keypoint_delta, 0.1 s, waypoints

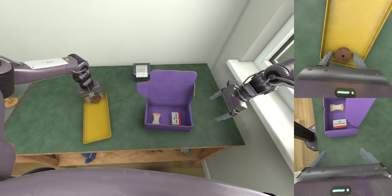R 335 539 323, -47 88 3, 7 0 100, 110. L -322 654 457, 0 100 1, -90 0 -44, 67. Base. Head 6 54. Camera 673, 0 82 58, 100 0 0

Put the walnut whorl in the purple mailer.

R500500500 L501499501519501509479501490 B500500500 E497501
